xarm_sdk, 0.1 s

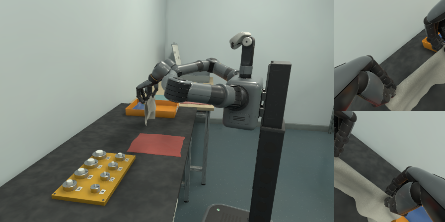R 610 -31 173, -2 8 -100, 95 32 0, 0, tips 16 44 121, 24 56 124, 6 57 123, -13 53 121. L 577 131 186, 5 -9 -99, -99 -10 -4, 0, tips 17 -40 122, 24 -48 124, 6 -48 125, -13 -48 121. Base. Camera -72 1352 523, 37 -89 -28, -92 -39 2
right.set_servo_cartesian([610.4, -31.1, 173.1, 179.9, -4.9, 108.5])
right.set_gripper_position(0)
right.move_thumb(16.5, 43.7, 121.3)
right.move_index(24.3, 56.0, 124.2)
right.move_middle(5.6, 56.7, 123.1)
right.move_ring(-13.1, 52.8, 120.9)
left.set_servo_cartesian([576.7, 130.8, 185.9, -177.4, -5.2, -84.6])
left.set_gripper_position(0)
left.move_thumb(17.2, -39.7, 121.9)
left.move_index(23.5, -47.9, 124.1)
left.move_middle(5.6, -48.5, 125.3)
left.move_ring(-12.6, -47.8, 121.1)
base.move(0.0, 0.0, 0.0)

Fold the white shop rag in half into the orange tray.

right.set_servo_cartesian([610.5, -31.3, 173.0, 179.9, -4.9, 108.5])
right.move_thumb(19.9, 62.4, 112.4)
right.move_index(23.3, 43.1, 119.0)
right.move_middle(5.6, 51.9, 121.1)
right.move_ring(-13.2, 52.8, 120.9)
left.set_servo_cartesian([576.7, 131.1, 185.8, -177.4, -5.1, -84.6])
left.move_thumb(19.6, -60.0, 113.0)
left.move_index(22.7, -33.6, 117.6)
left.move_middle(5.6, -39.5, 120.4)
left.move_ring(-13.0, -47.9, 121.1)
